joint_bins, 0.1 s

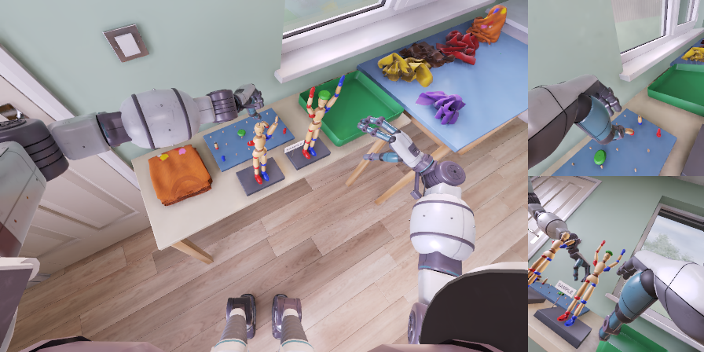R joints 9 21 21 88 116 -70 -89, 591 -353 895, 56 66 -50, 33 38 86, 119, tips 21 -14 152, 30 130 154, 6 130 154. L joints 70 39 -85 97 15 -43 92, 759 29 874, 20 -36 -91, -98 -1 -21, 32, tips 22 -32 153, 34 -84 155, 9 -84 154. Torso joints 547. Base. Camera 121 1 1508, 47 0 -88, 1 -100 0

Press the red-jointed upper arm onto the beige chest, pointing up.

128 128 128 128 128 128 128 255 128 128 128 128 128 128 128 128 128 119 125 134 119 116 138 134 70 128 128 128 128 128 128 128 128 128 128 128 128 128
